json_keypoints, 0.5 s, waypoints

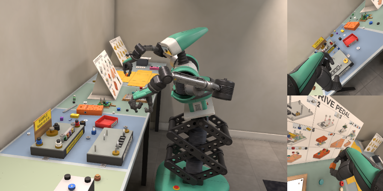R 501 -165 142, 0 0 -100, 83 -56 0, 7, tips 15 30 124, 16 60 125, 6 45 63, -10 43 56, -22 42 51. L 283 579 167, 1 0 -100, -99 16 -1, 23, tips 16 -20 107, 17 -73 108, 6 -43 74, -10 -40 66, -22 -39 60. Base. Camera 110 1768 663, 13 -94 -33, -99 -15 5
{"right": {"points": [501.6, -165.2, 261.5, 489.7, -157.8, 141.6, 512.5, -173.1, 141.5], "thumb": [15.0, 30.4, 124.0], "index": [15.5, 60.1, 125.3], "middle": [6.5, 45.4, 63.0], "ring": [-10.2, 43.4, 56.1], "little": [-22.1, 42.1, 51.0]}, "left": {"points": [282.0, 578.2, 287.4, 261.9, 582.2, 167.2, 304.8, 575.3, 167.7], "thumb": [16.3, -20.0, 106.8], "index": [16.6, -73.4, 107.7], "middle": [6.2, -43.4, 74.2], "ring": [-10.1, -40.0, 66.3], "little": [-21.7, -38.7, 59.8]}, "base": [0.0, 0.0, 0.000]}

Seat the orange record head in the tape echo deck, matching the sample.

{"right": {"points": [501.8, -164.2, 262.1, 492.9, -159.2, 142.1, 509.6, -170.3, 142.0], "thumb": [16.8, 44.2, 120.0], "index": [17.5, 48.0, 121.2], "middle": [6.4, 44.7, 63.5], "ring": [-10.3, 43.6, 56.1], "little": [-21.7, 42.1, 51.0]}, "left": {"points": [281.9, 579.3, 287.0, 262.1, 583.0, 166.7, 304.5, 576.1, 167.2], "thumb": [15.8, -20.1, 106.8], "index": [16.5, -73.6, 107.9], "middle": [6.2, -43.6, 73.9], "ring": [-10.1, -39.9, 66.2], "little": [-21.4, -38.6, 59.8]}, "base": [33.4, 132.0, 0.118]}
